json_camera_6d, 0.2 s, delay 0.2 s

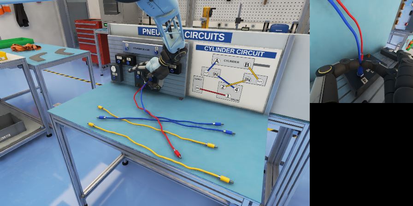R -43 -114 1005, -48 45 75, -68 -73 0, 2, tips 0 -17 157, 30 105 172, 0 9 159, -30 104 172. Base. Camera 1268, -1 -88 -48
{"arm": {"position": [-0.043, -0.114, 1.005], "rotation": [-0.554, 0.510, -0.658, -0.680, -0.734, 0.003], "gripper": 0.002, "thumb": [0.000, -0.017, 0.157], "index": [0.030, 0.105, 0.172], "middle": [0.000, 0.009, 0.159], "ring": [-0.030, 0.104, 0.172]}, "base": [0.000, 0.000, 0.000]}

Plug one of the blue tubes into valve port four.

{"arm": {"position": [-0.035, -0.123, 1.017], "rotation": [-0.554, 0.510, -0.658, -0.680, -0.734, 0.004], "gripper": 0.000, "thumb": [0.000, 0.007, 0.141], "index": [0.030, 0.098, 0.175], "middle": [0.000, -0.026, 0.130], "ring": [-0.030, 0.095, 0.176]}, "base": [0.000, 0.000, 0.000]}
